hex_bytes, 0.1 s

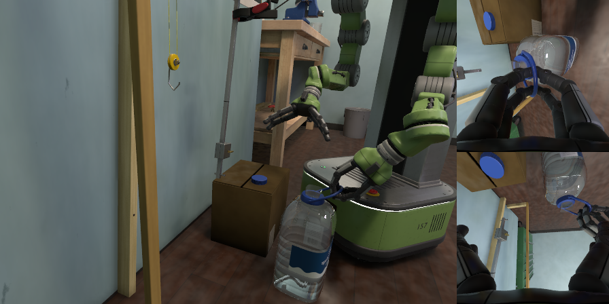R 222 214 891, -41 69 -60, 82 0 -57, 126, tips 18 -101 127, 18 102 129, -18 102 129, -18 -102 129. L 304 317 689, -53 78 33, 67 62 -41, 0, tips 19 6 147, 18 -2 144, -18 -2 145, -18 7 148. Camera 657, 1 31 95, 100 -4 0

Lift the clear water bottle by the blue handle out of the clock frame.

80080080080080080000080080080080080080080080080080080080080081F814800800800FFF800800800800800800800800800800800800
